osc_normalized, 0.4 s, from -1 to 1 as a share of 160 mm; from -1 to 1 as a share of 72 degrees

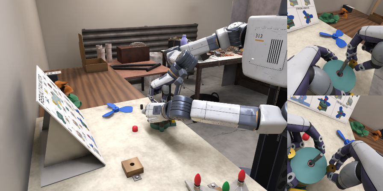R 555 -163 82, 5 -3 -100, 87 -49 6, 12, tips 16 33 124, 24 63 126, 6 58 124, -10 43 56, -22 42 51. L 579 -109 63, -49 -62 -61, -78 62 0, 78, tips 15 2 124, 23 -90 126, 6 -90 125, -10 -43 56, -22 -42 50. Base. Camera 942 578 462, -36 -85 -38, -92 40 -2

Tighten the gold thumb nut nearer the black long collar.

[0.000, 0.006, 0.001, 0.000, 0.000, 0.000, 0.47, -0.025, -0.157, 0.041, 0.009, 0.114, 0.027, 0.000, 0.090, 0.022, 0.000, -0.004, 0.013, 0.000, 0.000, 0.000, 0.000, 0.000, 0.000, 0.000, 0.000, 0.000, -0.31, 0.000, 0.000, 0.000, 0.000, 0.000, 0.000, 0.000, 0.000, 0.000, 0.000, 0.000, 0.000, 0.000, 0.000, 0.000, 0.000, 0.000, 0.000]
